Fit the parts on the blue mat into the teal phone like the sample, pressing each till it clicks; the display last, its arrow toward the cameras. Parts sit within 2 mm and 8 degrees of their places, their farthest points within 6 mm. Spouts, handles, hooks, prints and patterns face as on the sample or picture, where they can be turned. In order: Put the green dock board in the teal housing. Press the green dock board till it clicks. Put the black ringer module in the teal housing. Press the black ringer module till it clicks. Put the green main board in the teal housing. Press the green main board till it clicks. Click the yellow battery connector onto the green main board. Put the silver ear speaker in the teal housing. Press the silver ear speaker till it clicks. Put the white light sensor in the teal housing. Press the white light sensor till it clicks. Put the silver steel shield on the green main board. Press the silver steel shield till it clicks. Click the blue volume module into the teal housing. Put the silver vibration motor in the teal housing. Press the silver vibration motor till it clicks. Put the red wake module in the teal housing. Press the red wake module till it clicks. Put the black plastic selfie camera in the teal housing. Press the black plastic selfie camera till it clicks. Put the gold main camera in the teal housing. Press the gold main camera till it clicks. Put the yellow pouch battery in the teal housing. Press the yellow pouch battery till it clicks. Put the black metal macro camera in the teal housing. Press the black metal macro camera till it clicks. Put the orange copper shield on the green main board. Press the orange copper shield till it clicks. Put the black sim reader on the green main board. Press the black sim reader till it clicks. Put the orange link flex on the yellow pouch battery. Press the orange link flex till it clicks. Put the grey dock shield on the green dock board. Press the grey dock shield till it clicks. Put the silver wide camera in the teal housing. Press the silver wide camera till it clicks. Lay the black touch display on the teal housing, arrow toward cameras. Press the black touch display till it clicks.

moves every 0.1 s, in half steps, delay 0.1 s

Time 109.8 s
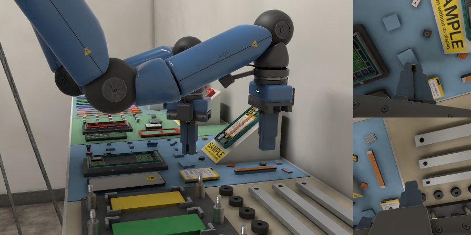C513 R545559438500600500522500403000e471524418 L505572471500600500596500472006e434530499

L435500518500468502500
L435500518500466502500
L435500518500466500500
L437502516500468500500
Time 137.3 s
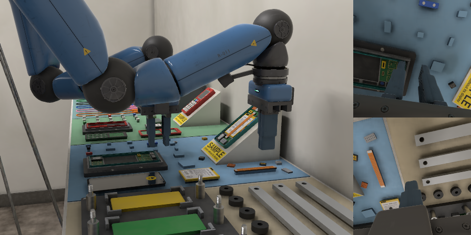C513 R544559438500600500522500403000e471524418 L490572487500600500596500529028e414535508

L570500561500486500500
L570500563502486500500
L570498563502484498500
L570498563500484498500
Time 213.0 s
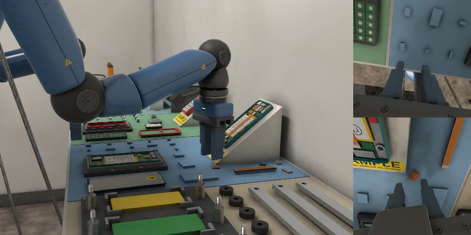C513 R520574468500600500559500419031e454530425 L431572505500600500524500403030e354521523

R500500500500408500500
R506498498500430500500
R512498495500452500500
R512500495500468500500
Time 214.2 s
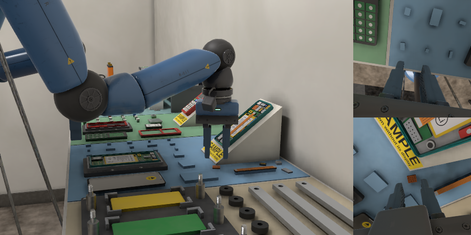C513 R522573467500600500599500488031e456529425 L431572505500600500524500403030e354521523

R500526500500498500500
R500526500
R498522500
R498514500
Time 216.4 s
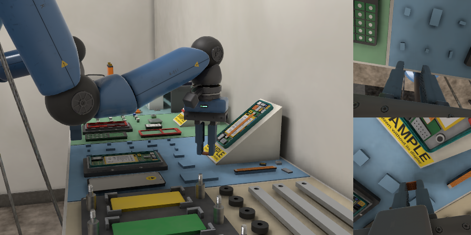C513 R515572470501600500595499469017e452531425 L431572505500600500524500403030e354521523

R453500515500538502500
R453500515500538500500
R453500515500536500500
R453500513500536500500
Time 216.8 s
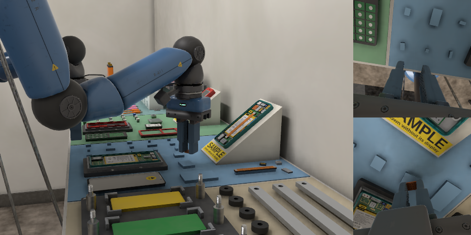C513 R505572473500600500583499444017e446533423 L431572505500600500524500403030e354521523

R453500513500538500500
R453500513502538502500
R455500515502538502500
R455500515500538500500
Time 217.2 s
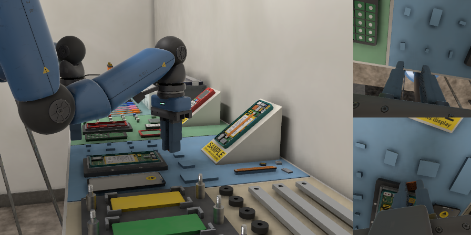C513 R495572476500600500563500423017e441534421 L431572505500600500524500403030e354521523

R453500515500538500500
R453500515500536500500
R455500513500534500500
R461502509500532502500
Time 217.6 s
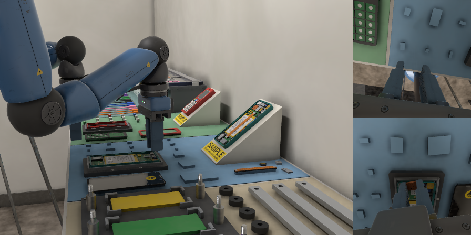C513 R484572480500600500540499408017e437535420 L431572505500600500524500403030e354521523

R471504508500524502500
R482506507500514500500
R490504503502508500500
hold
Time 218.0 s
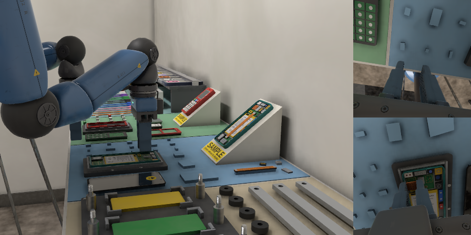C513 R479573481500600500525500403017e435535419 L431572505500600500524500403030e354521523

R500498500500500500500
hold
R500500500
R494506498
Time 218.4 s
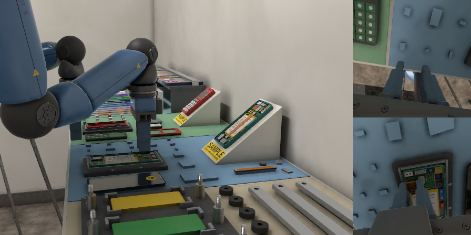C513 R479573481500600500524500403017e435535418 L431572505500600500524500403030e354521523

R490510495
R492508497500498500500
R498506500500498500510
R500504500500500500506
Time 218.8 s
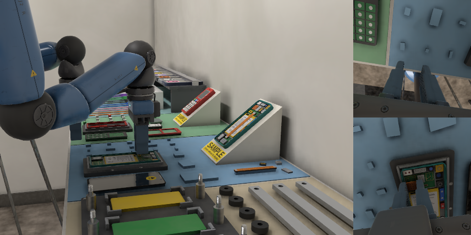C513 R477575481500600500525500403017e434535417 L431572505500600500524500403030e354521523

hold
hold
hold
hold
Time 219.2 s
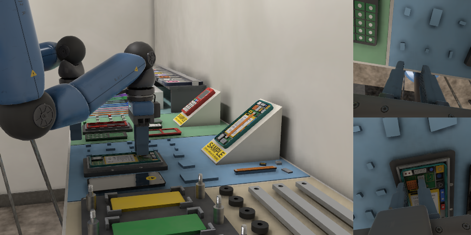C513 R477575481500600500525500403023e433535417 L431572505500600500524500403030e354521523

hold
R500498500
R502496500500500500477
R512498503
R522500505
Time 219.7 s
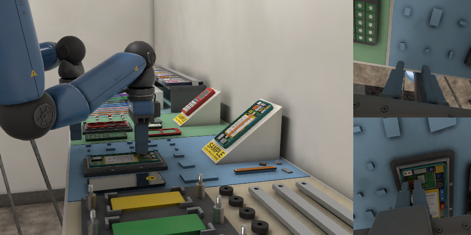C513 R478575481500600500525500403001e434535417 L431572505500600500524500403030e354521523

R518500505
hold
R500502500
R498506500
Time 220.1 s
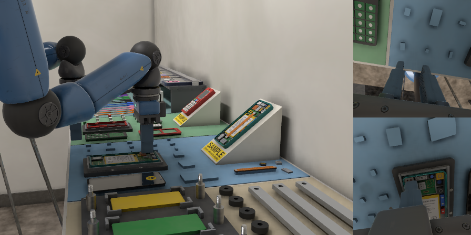C513 R481575482500600500524500403000e435535419 L431572505500600500524500403030e354521523

R498512500
R500516500
R500522500
R500526500
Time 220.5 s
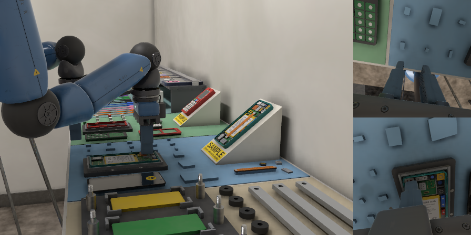C513 R481575482500600500525500403000e435535419 L431572505500600500524500403030e354521523

R500528498
hold
hold
R500534498
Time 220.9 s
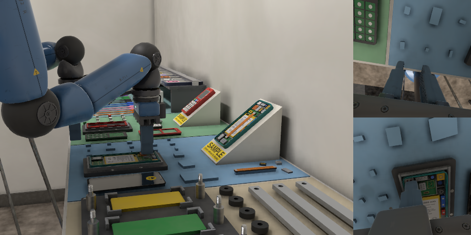C513 R481576482500600500525500403000e435535419 L431572505500600500524500403030e354521523

R500538500
hold
hold
R500538498
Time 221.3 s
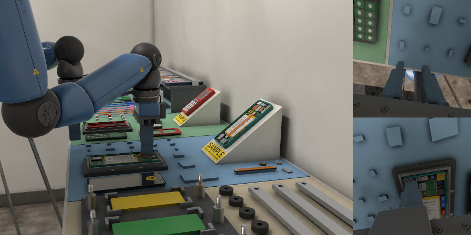C513 R481576482499600500525500403000e436535419 L430572504500600500524500403030e354521523

hold
R500536498
R500520498
R500504498
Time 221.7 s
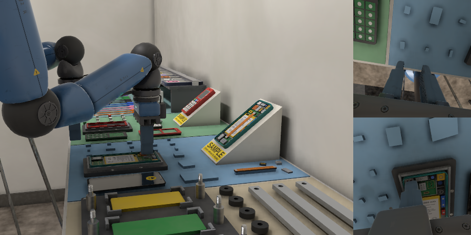C513 R481576482499600500525500403000e436535419 L431572504500600500524500403030e354521523

R500494500
R498486500500500498527
R492482497
R486488495
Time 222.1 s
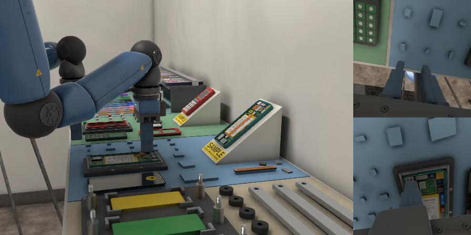C513 R480574482499600499525500403000e435535419 L431572505500600500524500403030e354522523

R490496497
hold
hold
hold
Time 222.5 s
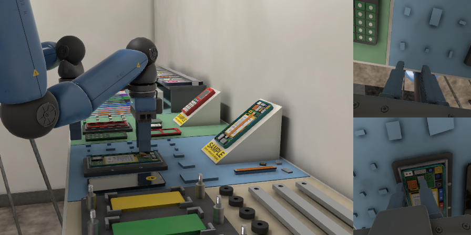C513 R479573481500600500525500403027e435535418 L431572505500600500524500403030e354521523

hold
hold
R490504497510500503496
R482508495516500505500
R488510495512500503500
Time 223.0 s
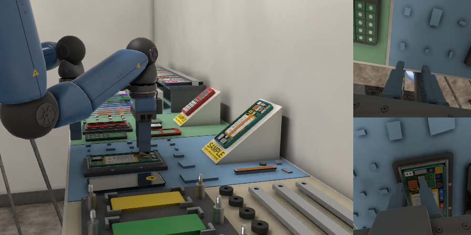C513 R478573481499600502525503403027e434535417 L431572505500600500524500403030e354521523

R496512498
R500510500
R500506502
hold
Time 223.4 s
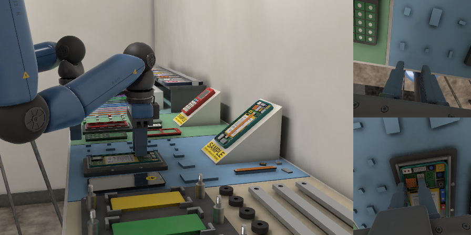C513 R476575481498600508525508403023e432536414 L431572505500600500524500403030e354521523

hold
R500500498500500500493
hold
R500500500
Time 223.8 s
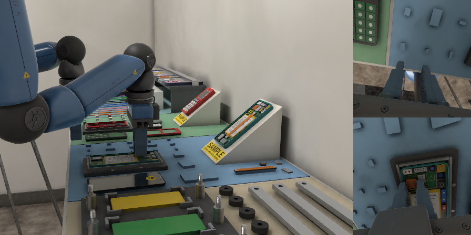C513 R476575481498600508525508403017e432536414 L431572505500600500524500403030e354521523

R500498500
R500496500
hold
hold
